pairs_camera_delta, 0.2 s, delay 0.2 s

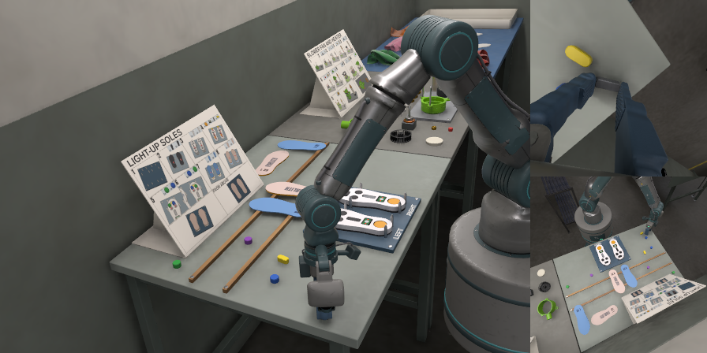R 126 291 1104, 9 92 38, -2 38 -93, 37. Base. Camera 1594, -10 -88 -46

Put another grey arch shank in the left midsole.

position x=+0 y=-41 z=-11 rotation rx=-0.2 ry=-1.8 rz=-0.8 grip=-3 | base forward=+0 left=+0 turn_left=+0.0
